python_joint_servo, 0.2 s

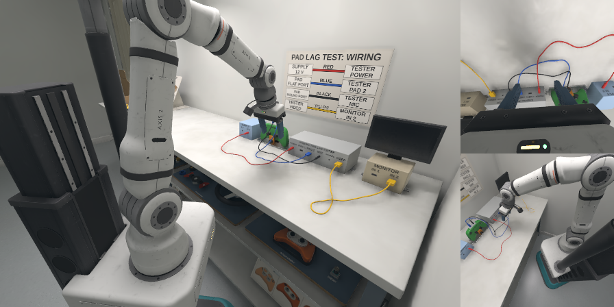R joints -54 7 111 -2 41 7, 361 411 155, 22 26 -94, -76 65 0, 69. Torso joints 366. Base. Camera 299 -367 434, -12 89 -43, 99 12 -2
arm.servo_j([-0.951, 0.130, 1.937, -0.040, 0.723, 0.117])
arm.gripper.move(0.069)
torso.move(0.366)
base.move(0.000, 0.000, 0.000)

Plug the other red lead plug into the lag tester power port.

arm.servo_j([-0.952, 0.122, 1.945, -0.041, 0.723, 0.118])
arm.gripper.move(0.109)
